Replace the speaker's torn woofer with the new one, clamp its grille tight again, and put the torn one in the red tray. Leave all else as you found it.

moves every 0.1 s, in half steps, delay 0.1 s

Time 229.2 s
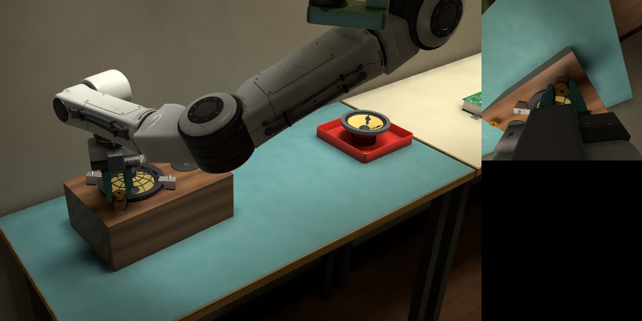C531 R436674506500600500404500472024e490603445

R500500500500548500500e495486496
R500500500502590501500
R500500500502610501500e492480497
R500500500500614500490
R500500500499614502500
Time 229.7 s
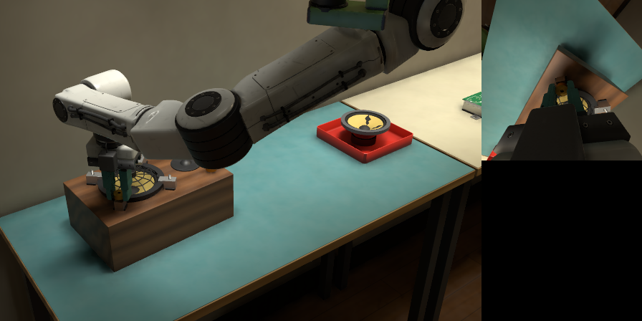C531 R436674506500600500406500535023e488599444

R500500500499614502500e494482498
R500500500500614500500
R500500500500614500500
R500500500500614500500e496484499
R500500500500616500500
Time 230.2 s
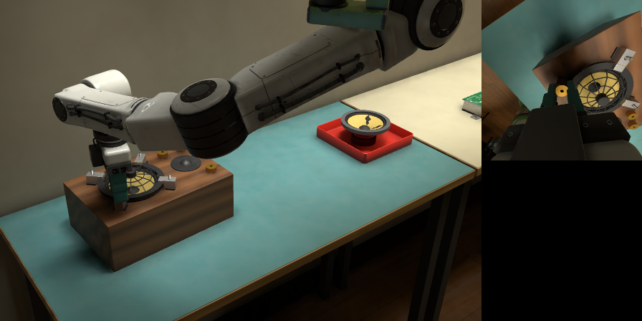C531 R436674506500600500483500599023e487595444

R500500500500616500500
R500500500502614501500e496486499
R500500500502614501500
R500500500500614500500
R500500500500614500500e497492500
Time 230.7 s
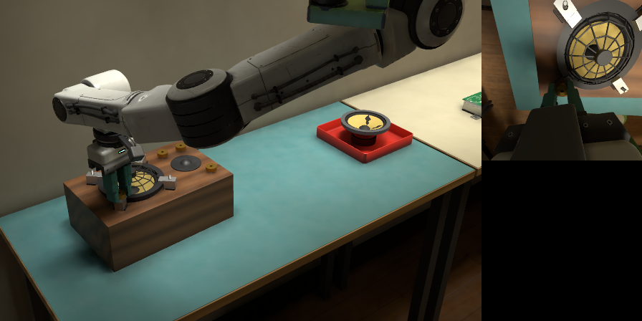C531 R436674506500600500578500563023e486592444

R500500500500614500500
R500500500500614500500e497490500
R500500500500616500500
R500500500500616500500e497490500
R500500500500614500500
